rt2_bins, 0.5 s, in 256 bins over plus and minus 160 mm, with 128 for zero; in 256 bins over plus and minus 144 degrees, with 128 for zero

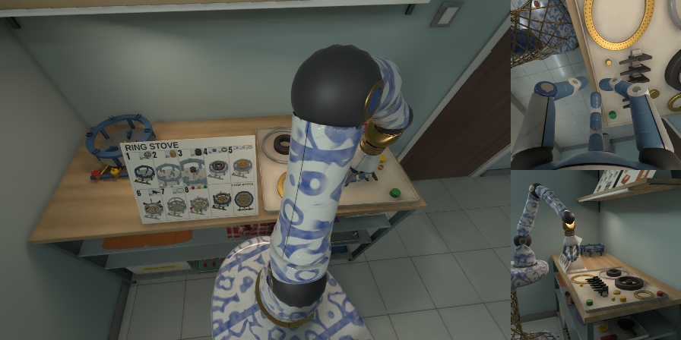R 234 -327 983, 7 4 -100, 42 -91 0, 19, tips 0 -23 145, 13 7 144, -13 7 144. Base. Camera 7 117 1545, 55 -28 -79, -46 -89 0

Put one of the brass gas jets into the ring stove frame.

0 139 117 93 131 129 96 209 128 130 128 128 128 127 129 128 127 128 128 128
